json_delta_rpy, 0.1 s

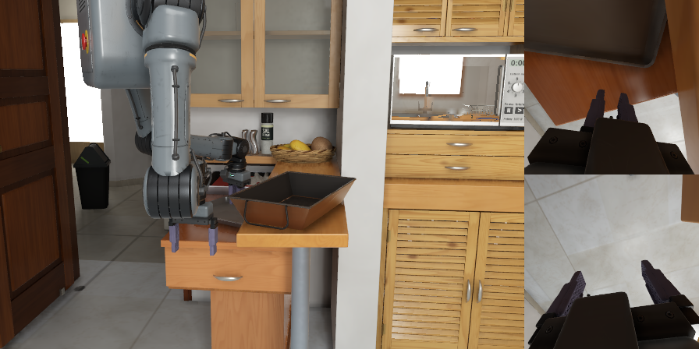R 150 30 142, 0 1 -100, 80 -60 0, 94. L 451 488 126, 2 11 -99, 46 -88 -9, 24. Base. Camera -200 -1175 597, 40 89 -20, 91 -41 0

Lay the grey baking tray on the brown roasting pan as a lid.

{"left": {"position": {"x": -3.3, "y": 9.0, "z": -3.5}, "rotation": {"roll": 1.6, "pitch": -0.2, "yaw": -6.5}}}
